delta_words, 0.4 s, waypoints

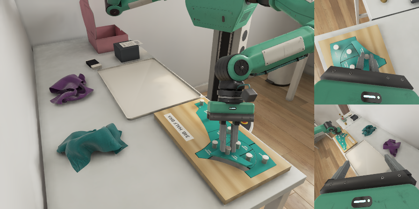R -132 119 1084, -4 64 -77, -99 7 10, 110. L 174 442 441, -6 87 -49, -100 -4 5, 15. Base. Camera 501, -2 56 83, 100 3 0

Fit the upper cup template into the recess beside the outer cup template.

R right 0 L down 2 close 2 B500500500
